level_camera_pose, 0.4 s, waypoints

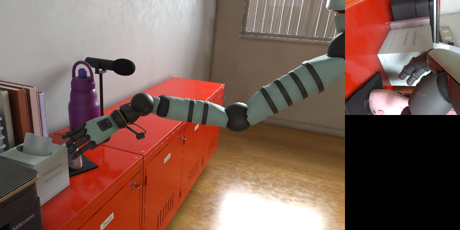R -260 433 844, -66 71 24, -45 -12 -89, 71, tips 15 4 124, 24 89 125, 5 90 125, -15 90 122, -40 101 103. Base. Camera 501, 2 33 94, 100 -5 0
R435608461434571524455488411071t500500500i500500500m500500500r500500500l500500500 B500500500

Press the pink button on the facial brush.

R449593457434571524455488411071l500497501
